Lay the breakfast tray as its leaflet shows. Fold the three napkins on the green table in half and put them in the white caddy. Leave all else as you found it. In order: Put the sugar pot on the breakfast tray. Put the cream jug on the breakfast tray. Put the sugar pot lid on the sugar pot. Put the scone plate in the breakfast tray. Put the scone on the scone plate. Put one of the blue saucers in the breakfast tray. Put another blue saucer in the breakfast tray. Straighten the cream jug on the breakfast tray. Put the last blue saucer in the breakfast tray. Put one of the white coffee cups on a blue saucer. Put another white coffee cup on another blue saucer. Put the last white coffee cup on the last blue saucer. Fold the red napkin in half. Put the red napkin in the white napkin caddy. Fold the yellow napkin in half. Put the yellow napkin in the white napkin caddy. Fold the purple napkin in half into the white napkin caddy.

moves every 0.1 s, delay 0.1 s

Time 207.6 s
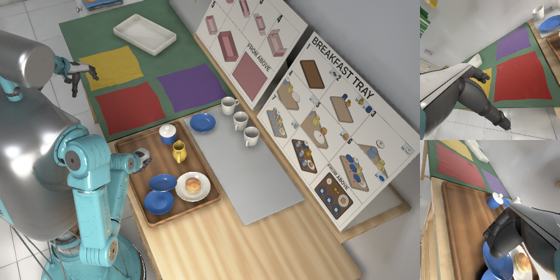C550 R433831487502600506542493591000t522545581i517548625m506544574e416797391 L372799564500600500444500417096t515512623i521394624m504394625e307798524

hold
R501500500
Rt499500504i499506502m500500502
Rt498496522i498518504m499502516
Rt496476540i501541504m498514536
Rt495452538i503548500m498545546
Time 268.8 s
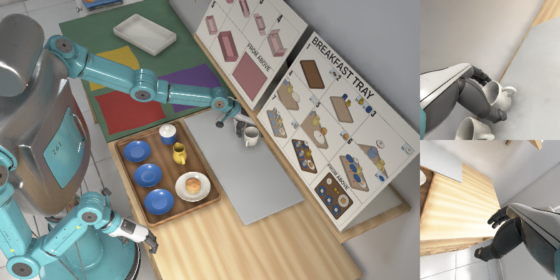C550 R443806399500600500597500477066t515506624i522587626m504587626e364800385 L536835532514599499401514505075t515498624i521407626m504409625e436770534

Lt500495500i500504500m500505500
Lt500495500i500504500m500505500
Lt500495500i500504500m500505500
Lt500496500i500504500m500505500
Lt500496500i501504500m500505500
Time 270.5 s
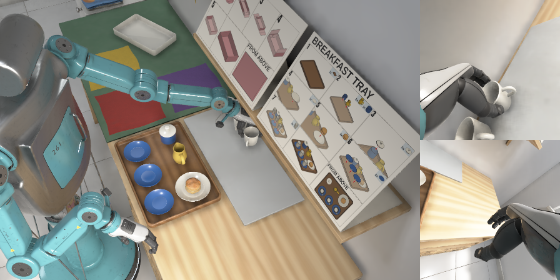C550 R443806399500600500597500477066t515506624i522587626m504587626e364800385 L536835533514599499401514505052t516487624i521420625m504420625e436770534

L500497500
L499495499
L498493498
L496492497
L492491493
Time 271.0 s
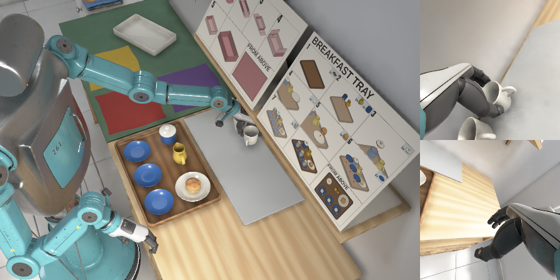C550 R443806399500600500597500477066t515506624i522587626m504587626e364800385 L535832532514599499401514504052t516487624i521420625m504420625e435772535

L487491489500499500500
L483490486500498500500
L479490483500498500500e478522501
L477491480500498500500e478521501
L476491479500497500500e480518504
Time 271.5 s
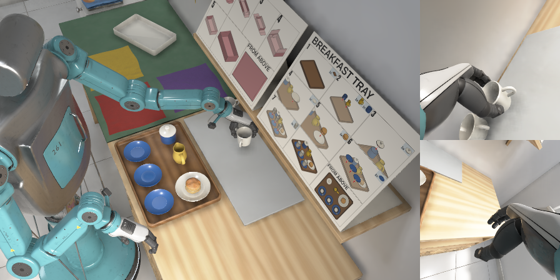C550 R443806399500600500597500477066t515506624i522587626m504587626e364800385 L527827525514599500401514501052t516487624i521420625m504420625e426783535

L475491477500497500500e481515503
L473492476500497500500e482514500
L472493474500497500500e483512500
L471494472500497500500e484511501
L470493472500497501500e487508503
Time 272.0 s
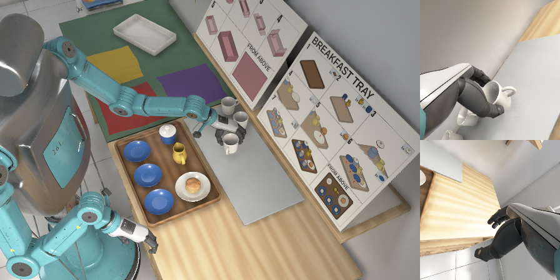C550 R443806399500600500597500477066t515506624i522587626m504587626e364800385 L513823513515599501401515496052t516487624i521420625m504420625e415791535

L470494472500496501500e488507500
L470494473500496500500t500482497i500511499e490506501
L470495472500497500500e491505499
L470496473500497501500e494503500
L471497474500497501500e494504496
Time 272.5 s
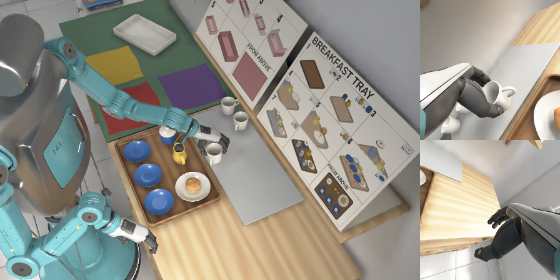C550 R443806399500600500597500477066t515506624i522587626m504587626e364800385 L498820498515599502402515489052t515487624i521420625m504420625e409795536

L471498475500497500500e494504495
L471499475500497500500e495503496
L471500476500497501500e498501497
L472500477500497501500e501500498
L472500477500497501500e504498498
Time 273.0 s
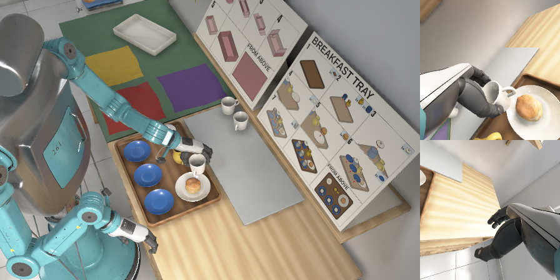C550 R443806399500600500597500477066t515506624i522587626m504587626e364800385 L482820485514599503402514484052t515487624i522420625m504420625e406797534

L472500477500497500500e501500493
L472501477500497500500e495503487
L473502478500497500500
L476502481
L478504484500498501500
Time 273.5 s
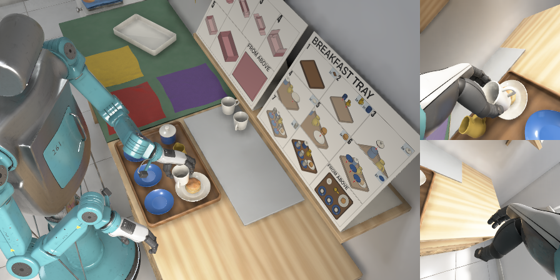C550 R443806399500600500597500477066t515506624i522587626m504587626e364800385 L468820474514599504403515478052t515487624i522420625m504420625e405798530

L480505485500498501500
L482506486
L482506486500499500500
L482506487500498500500
L482506487500498500500
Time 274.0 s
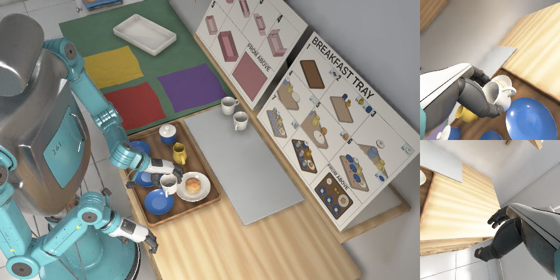C550 R443806399500600500597500477066t515506624i522587626m504587626e364800385 L458823466514599504404514476052t515487624i522420625m504420625e400800523

L483506488
L485507489500499500500
L489508491
L492509494
L495510497e499501500
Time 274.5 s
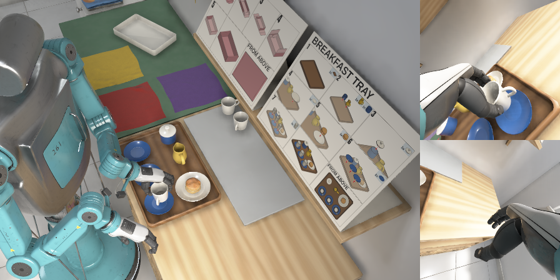C550 R443806399500600500597500477066t515506624i522587626m504587626e364800385 L451827461514599504405514474052t515487624i522420625m504420625e395801519

L497510498
L498509499
L498507499
L499505499
hold
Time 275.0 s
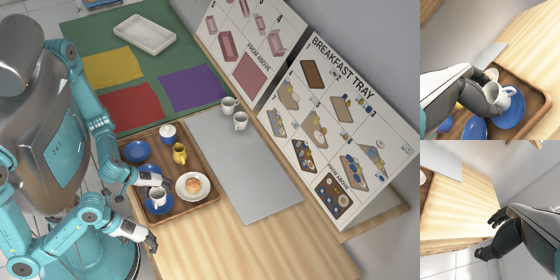C550 R443806399500600500597500477066t515506624i522587626m504587626e364800385 L449831460514599504405514474052t515487624i522420625m504420625e394801519

hold
hold
L500500501
L499501501499499500500
L499502501
L499502501
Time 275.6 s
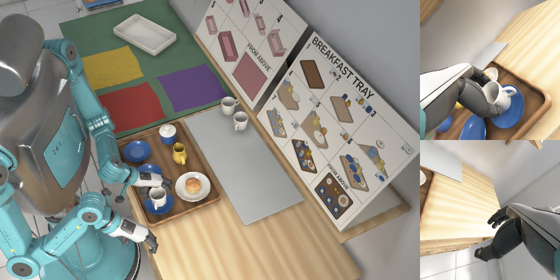C550 R443806399500600500597500477066t515506624i522587626m504587626e364800385 L449832460514599503405514473052t515487624i522420625m504420625e393802519

L499502501
L499502501
L500502500
L500502500t502482497
L500502500
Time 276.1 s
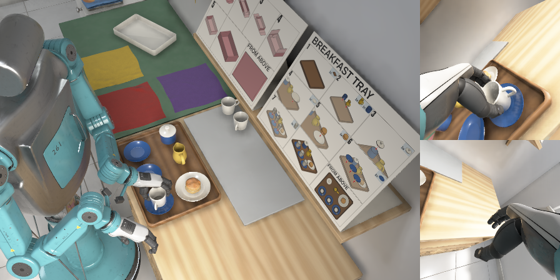C550 R443806399500600500597500477066t515506624i522587626m504587626e364800385 L449833460514599504405514473052t515487624i522420625m504420625e393802520

L500502500
L500502500
L500502500
L500502500
L500502500
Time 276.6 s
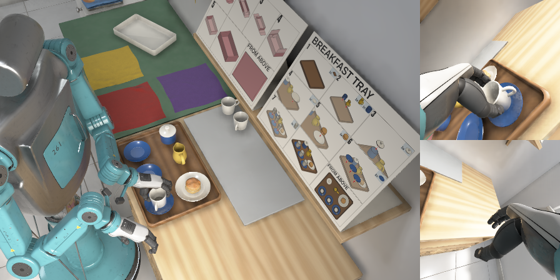C550 R443806399500600500597500477066t515506624i522587626m504587626e364800385 L449834460514599503405514473052t516486624i522420626m504420625e392802520

hold
L500500500
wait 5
Lt500483498
Lt500492500i499505500m500503500
Lt500501500i500499500m500499500
hold
Lt500501500i500498500m500498500
Lt500502500i500498500m500498500
Lt500503500i500497500m500497500
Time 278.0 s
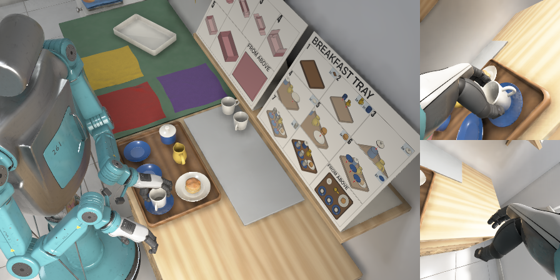C550 R443806399500600500597500477066t515506624i522587626m504587626e364800385 L449835460514599503405514473056t516489624i521418626m504418625e392802520

Lt500509500i500492500m500492500
Lt500513500i500487500m500487500
hold
hold
hold
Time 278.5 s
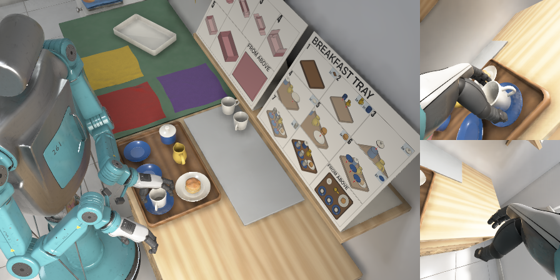C550 R443806399500600500597500477066t515506624i522587626m504587626e364800385 L449835460514599503405514473082t516502624i522404626m504404625e392802520

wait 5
L500498500
L499497500
L500494500
L500491500
L501487501
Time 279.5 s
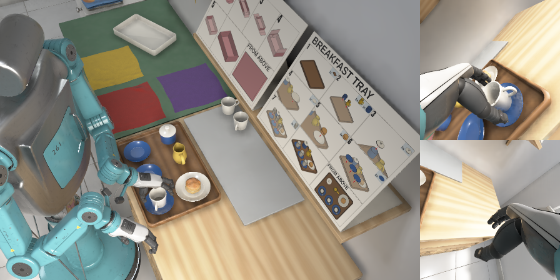C550 R443806399500600500597500477066t515506624i522587626m504587626e364800385 L449833460514599503405514473084t515503624i521404626m504404625e392802519

L502485502
L505484507500501500500
L510484513500502500500
L515485520501503500500
L519486524501503501500
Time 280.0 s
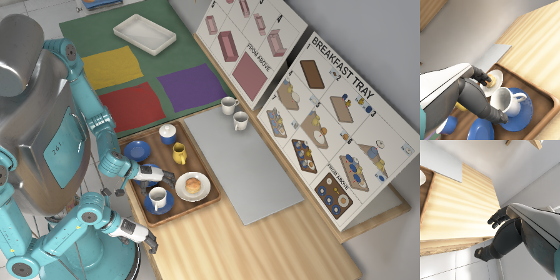C550 R443806399500600500597500477066t515506624i522587626m504587626e364800385 L451826463514599503404514474084t516503624i521404626m504404625e395801521

L522488529500503500500
L525490533500504500500e513495530
L527492537500504500500e513493534
L530495539500504500500e511492535
L531497541500504500500e509491536
